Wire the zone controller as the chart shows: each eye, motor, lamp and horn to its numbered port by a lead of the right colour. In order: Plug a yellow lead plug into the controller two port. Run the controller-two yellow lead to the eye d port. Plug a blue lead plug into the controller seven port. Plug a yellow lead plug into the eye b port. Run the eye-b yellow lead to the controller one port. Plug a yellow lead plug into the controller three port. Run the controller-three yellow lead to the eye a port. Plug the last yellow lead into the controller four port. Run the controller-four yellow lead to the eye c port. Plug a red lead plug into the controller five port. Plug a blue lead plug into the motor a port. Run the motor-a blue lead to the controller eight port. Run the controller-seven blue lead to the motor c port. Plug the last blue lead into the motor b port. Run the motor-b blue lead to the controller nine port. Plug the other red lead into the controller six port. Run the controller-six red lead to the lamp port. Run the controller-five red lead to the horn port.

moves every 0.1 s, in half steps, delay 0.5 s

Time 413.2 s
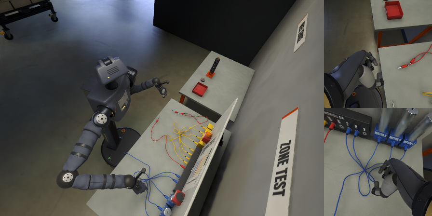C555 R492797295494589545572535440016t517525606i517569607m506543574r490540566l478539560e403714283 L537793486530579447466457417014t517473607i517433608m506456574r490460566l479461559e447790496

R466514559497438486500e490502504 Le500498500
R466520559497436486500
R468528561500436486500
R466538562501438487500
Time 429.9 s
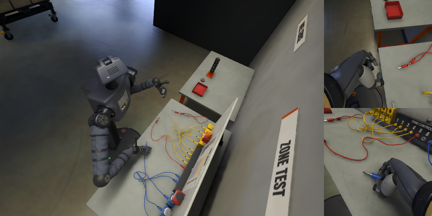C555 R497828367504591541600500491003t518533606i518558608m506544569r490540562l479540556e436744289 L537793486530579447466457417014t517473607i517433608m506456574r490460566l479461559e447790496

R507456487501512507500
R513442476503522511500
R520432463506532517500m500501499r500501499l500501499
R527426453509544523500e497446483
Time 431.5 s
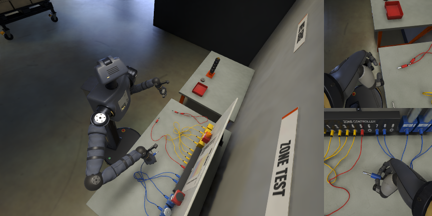C555 R513797339514579559548546426003t518533606i518558608m506545563r490543556l478541551e433723282 L537793486530579447466457417014t517473607i517433608m506456574r490460566l479461559e447790496

R535524442528554500500e501510501
R534536443528556497500e506516503
R532544445528556494500
R534548446527554493500
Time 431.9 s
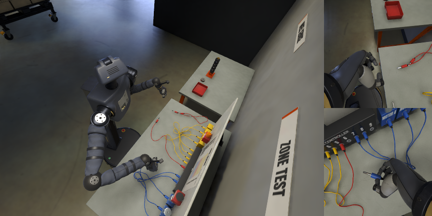C555 R520797327534568565513565425003t518533606i518558608m506545563r490543556l478541551e431723282 L537793486530579447466457417014t517473607i517433608m506456574r490460566l479461559e447790496

R535550448524550493500
R538544453518540493500
R538538459513528493500
R533526470507516496500
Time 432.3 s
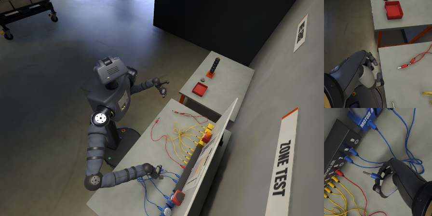C555 R529802315560554558485579441003t518533606i518558608m506545563r490543556l478541551e432724282 L537793486530579447466457417014t517473607i517433608m506456574r490460566l479461559e447790496

R527516479501508499500
R517508489
R507502493500500500500
R503500497
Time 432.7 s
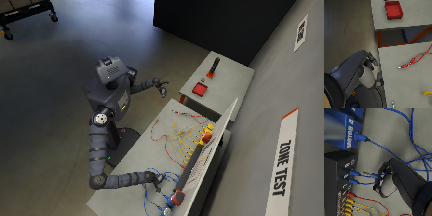C555 R537812303580542543474589462003t518533606i518558608m506545563r490543556l478541551e436730284 L537793486530579447466457417014t517473607i517433608m506456574r490460566l479461559e447790496

hold
hold
hold
R503498494500496500500
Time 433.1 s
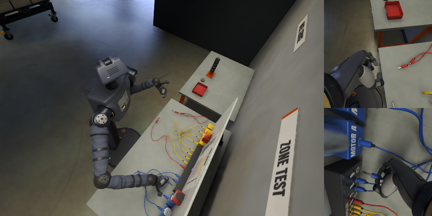C555 R542815299583540539473590465003t518533606i518558608m506545563r490543556l478541551e440734286 L537793486530579447466457417014t517473607i517433608m506456574r490460566l479461559e447790496

R506496489500492500500
R511496483500490500500
R513496482500492500500
R511498486
R507498493500498500500
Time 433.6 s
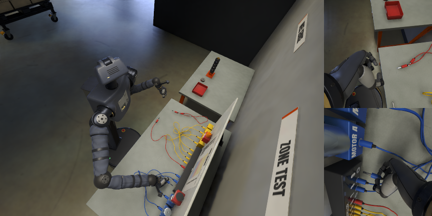C555 R543815299583540540473590465003t518533606i518558608m506545563r490543556l478541551e440734286 L537793486530579447466457417014t517473607i517433608m506456574r490460566l479461559e447790496

R504498499
hold
hold
hold
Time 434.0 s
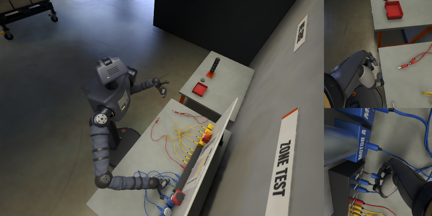C555 R544814296580540545475590464003t518533606i518558608m506545563r490543556l478541551e442734286 L537793486530579447466457417014t517473607i517433608m506456574r490460566l479461559e447790496

R501500499499506499500t501515491i503484491e501490499
R506500497497510494500t501517490i503483490
R510500496497508494500t502518490i504482489
R514498492499506496500
R518496487
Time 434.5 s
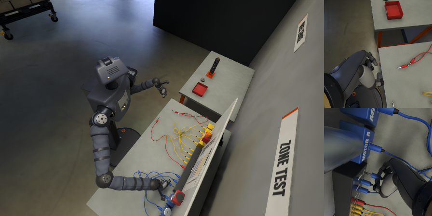C555 R545814295580540545475590464003t518533606i518558608m506545563r490543556l478541551e443735286 L537793486530579447466457417014t517473607i517433608m506456574r490460566l479461559e447790496

R523494486
R524494487
R527494487
R528492486
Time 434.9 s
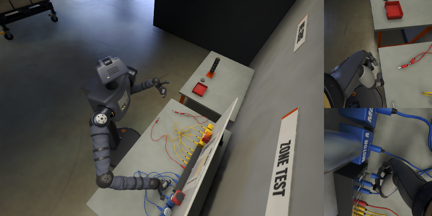C555 R547814294583539541476590464003t518534606i519558608m506545563r490543556l478541551e443734286 L537793486530579447466457417014t517473607i517433608m506456574r490460566l479461559e447790496

R525494486
R520494491
hold
hold
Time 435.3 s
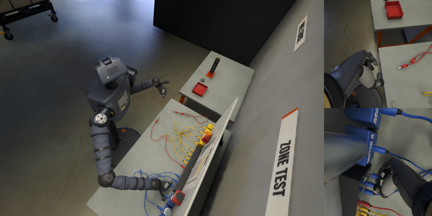C555 R549814293583539540475590464002t517534606i518558608m506545563r490543556l478541551e446735287 L536793486530579447466457417014t517473607i517433608m506456574r490460566l479461559e447790496

hold
R504496499
R496498504
R494498506
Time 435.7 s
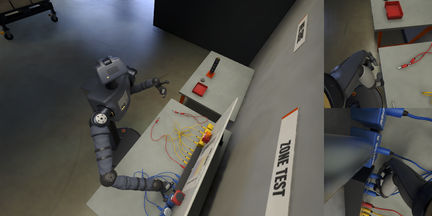C555 R552814291583539540475590464002t516534606i518559608m506545563r490543556l478541551e448736288 L536793486530579447466457417014t517473607i517433608m506456574r490460566l479461559e447790496

R496498504
hold
R496498501
hold
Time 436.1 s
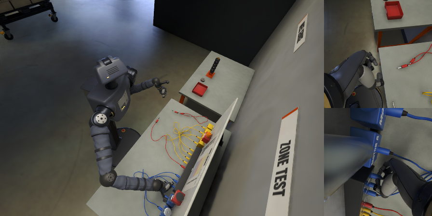C555 R551814291584538539476590464002t517534606i518558608m506545563r490543556l478541551e447736288 L537793486530579447466457417014t517473607i517433608m506456574r490460566l479461559e447790496

Rt501513493i503486492 L499500501500502500500
Rt500505498i501495498 L500500503500508500500
Rt500499500i500501500 L501500504501514499500
Rt500498500i500502500 L504500507504526499500
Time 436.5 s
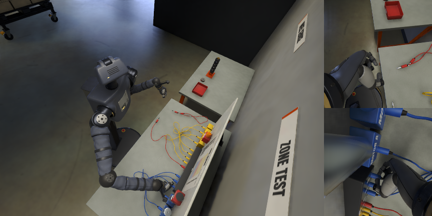C555 R551814291584538540476590464002t518534606i518558608m506545563r490543556l478541551e447735288 L537793486530579447466457416014t517473607i517433608m506456574r490460566l479461559e447790496

R499500501t500496501i500503500 L506502508507538499500
Rt500496500i500503499 L510502510507550496500
R499500499t499493501i499507499m500499505r500500503l500500503 L511502511507558496500
R492496494t499497499i499505499m500498507r500499504l500499503 L513502513508560494500
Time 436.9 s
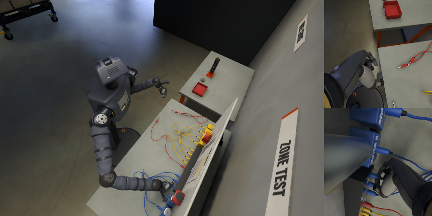C555 R551814291584538540476590464003t518533606i518559609m506545563r490543556l478541551e446735288 L537793486528579446463457418014t517473607i517433608m506456574r490460566l479461559e447790496

R482490490m500499508r500498507l501498506 L511502511507560493500
R466484486499498501500m500500506r500499504l501499504 L511502511506558492500
R455476486499494501500m500500505r500500504l500500503 L511500511506558492500
R442466490496484501500r500500502l500500502 L511502511503560492500
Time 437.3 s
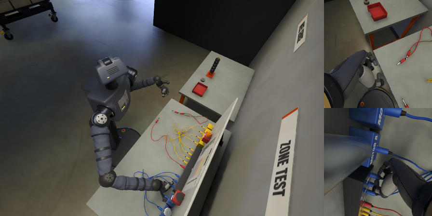C555 R551814292584538540476590464010t518529607i518563608m506545563r490543556l478541551e446735288 L538794487513581443438462431014t517473607i517433608m506456574r490460566l479461559e447787504

R432458497494474503500r500500502 L511502508503560492500
R425452507492460503500r500500502 L511500508501560490500
R422448516490450504500r500500502l501500501 L511502508501560490500
R422456524487442504500r500499501 L513502510501560490500
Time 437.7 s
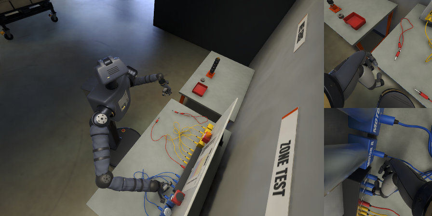C555 R546811289583539540476590463013t517527606i517567608m506544572r490541562l479540557e442734286 L540794490492584447413468463014t517473607i517433608m506456574r490460566l479461559e449781515

R424466528486438503500r500499501 L513502510501560490500
R422480530486436500500l500499501 L511502511499558490500
R421490528484436499500 L511502511496558490500
R418496528486436497500 L511502508496560490500
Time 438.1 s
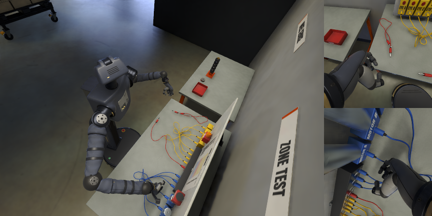C555 R531802290571543555483587454013t517527606i517567608m506543574r490541565l478540558e430727283 L542795492475586456403475504014t517473607i517433608m506456574r490460566l479461559e455775524

R419496530486436494500 L511502508496560490500
R419492527486436494500 L513502507496560493500
R421486528487438493500 L513504507496560493500
R429484526489444492500 L511502508493560493500
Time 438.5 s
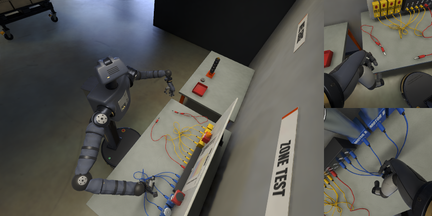C555 R513797297541551575506581442013t517527606i517567608m506543574r490540566l479539560e418721282 L544795495465588469413481545014t517473607i517433608m506456574r490460566l479461559e464770529

R439484521493452493500 L510502507492560494500e559466503
R456488516494464494500 L511502506492560494500e561450510
R473492510497478497500 L511502508492558494500e559450506
R487496504499488499500 L510502507492552497500e554458497
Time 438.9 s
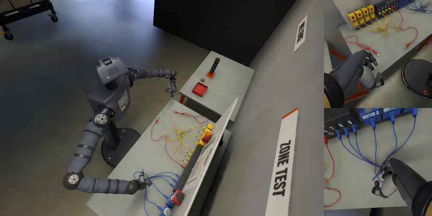C555 R494795303506559580536574443013t517527606i517567608m506543574r490540566l479539560e409717282 L546796497459590483440488579014t517473607i517433608m506456574r490460566l479461559e475765532

L508502506493546499500e548468491
L506500506496534499500e534478491
L503500503497520500500e521488493
L500500500499510499500
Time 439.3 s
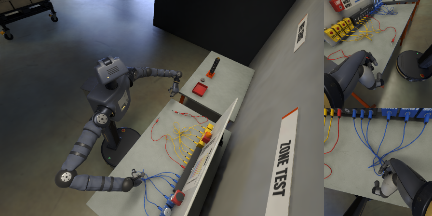C555 R482793307485564575556568453013t517527606i517567608m506543574r490540566l479539560e402712284 L549797499458591496480495598014t517473607i517433608m506456574r490460566l479461559e488757532

hold
L500500500500500500500
hold
hold
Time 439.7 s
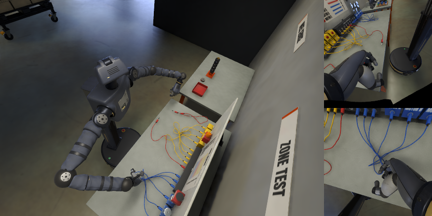C555 R481792307482564575558568455013t517527606i517567608m506543574r490540566l479539560e401712284 L550797501459591505510500599014t517473607i517433608m506456574r490460566l479461559e498750531

L499500501 B500500498
B500500489
B500500473
L501500496 B500500455
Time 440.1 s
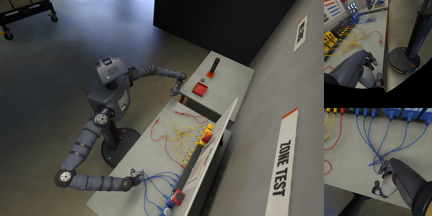C555 R481792307483564575558568455013t517527606i517567608m506543574r490540566l479539560e401712284 L550797501460591505513500599014t517473607i517433608m506456574r490460566l479461559e499750530

R497502497 B500500442
L500498494 B500500436
B500500439
B500500448
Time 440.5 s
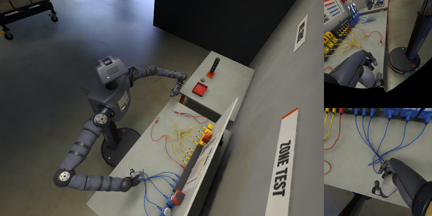C555 R479792307484564575557568454013t517527606i517567608m506543574r490540566l479539560e400712284 L552797499460591506515500599014t517473607i517433608m506456574r490460566l479461559e500750530

B500500463
B500500482
L500500504
R504498502
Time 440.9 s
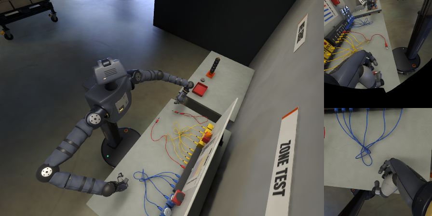C555 R458793298497564577548568445013t517527606i517567608m506543574r490540566l479539560e378712289 L563797475461591513531500595014t517473607i517433608m506456574r490460566l479461559e516750516

hold
hold
L500500500
hold
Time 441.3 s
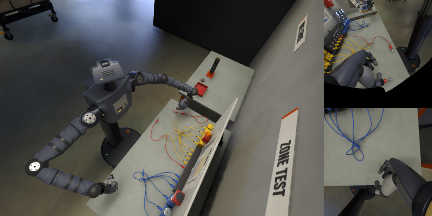C555 R446793296504564577543568441013t517527606i517567608m506543574r490540566l479539560e363712296 L567797462463591516540500592014t517473607i517433608m506456574r490460566l479461559e526750504

hold
L504510500
L512520500e509498489
L521536500e516498479
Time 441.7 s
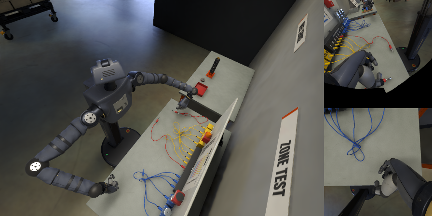C555 R447792296504564577543568441013t517527606i517567608m506543574r490540566l479539560e364712295 L567797463463591516540500592014t517473607i517433608m506456574r490460566l479461559e526750505

L529550502e519506465
L532560504
L533562507
L524554506
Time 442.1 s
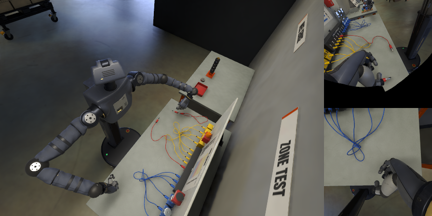C555 R447792296504564577543568441013t517527606i517567608m506543574r490540566l479539560e364712295 L568798463463591516539500592014t517473607i517433608m506456574r490460566l479461559e526750505

L514540503
L507524504
L504512502
hold
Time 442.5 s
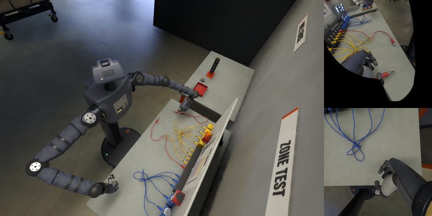C555 R447792296504564577543568441013t517527606i517567608m506543574r490540566l479539560e364712295 L574809463462591516539501592014t517473607i517433608m506456574r490460566l479461559e530751497

L500502500
hold
hold
L492506498500502500500
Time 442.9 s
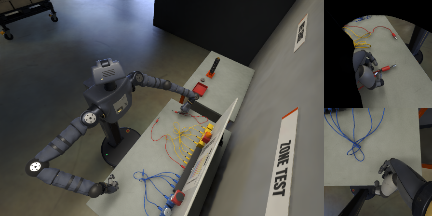C555 R447792296504564577543568441013t517527606i517567608m506543574r490540566l479539560e364712295 L576817464462591516539500592014t517473607i517433608m506456574r490460566l479461559e534752488

L484516496
L478528495500504500500
L476534494500504500500
L480536496500504500500
L490532497
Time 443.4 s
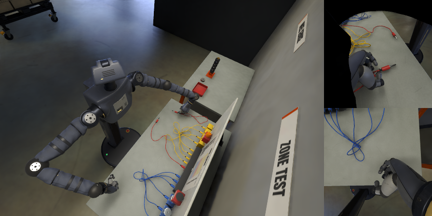C555 R447792296504564577543568441013t517527606i517567608m506543574r490540566l479539560e364712295 L576817464463591516540500592014t517473607i517433608m506456574r490460566l479461559e534753488

L496526498
L498516499
L500508500
hold
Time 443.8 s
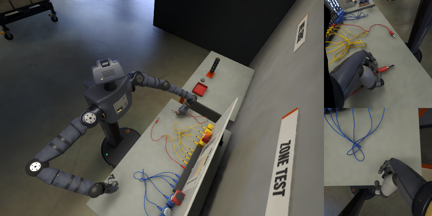C555 R447792296504564577543568441013t517527606i517567608m506543574r490540566l479539560e364712295 L572823463463591517542500591014t517473607i517433608m506456574r490460566l479461559e532756489

hold
hold
Lt500495499i500505500
hold
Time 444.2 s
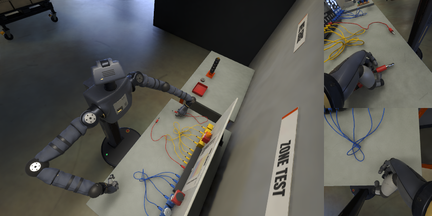C555 R447792296504564577543568441013t517527606i517567608m506543574r490540566l479539560e364712295 L571828463463591517543500590014t517473607i517433608m506456574r490460566l479461559e531757487

Lt500496500
Li500505500
Lt500499500i500505500
Lt500498500i500505500
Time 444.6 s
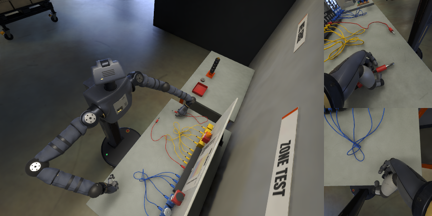C555 R447792296504564577543568441013t517527606i517567608m506543574r490540566l479539560e364712295 L571828463463591517543500590014t517473607i517433608m506456574r490460566l479461559e531757487

Lt500499499i500502499
Lt501494497i501507496m500500498r500499498l500500498
Lt501489495i502511494m500500497r500500497
Lt501488495i502512494m500500497l501500497
